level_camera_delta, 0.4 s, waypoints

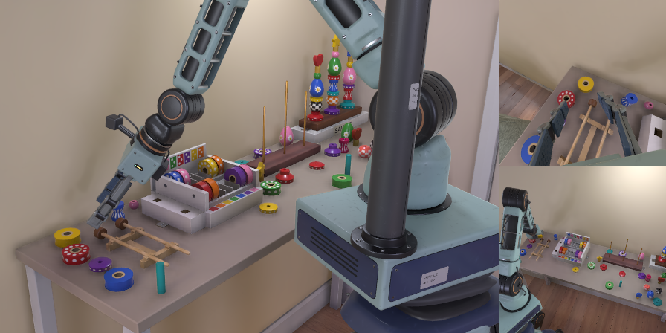R -292 497 1051, -61 78 13, 0 -15 99, 69. Base. Camera 591, 0 36 93, 100 -1 0

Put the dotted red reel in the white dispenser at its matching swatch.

R468537459483505515500 B500500500
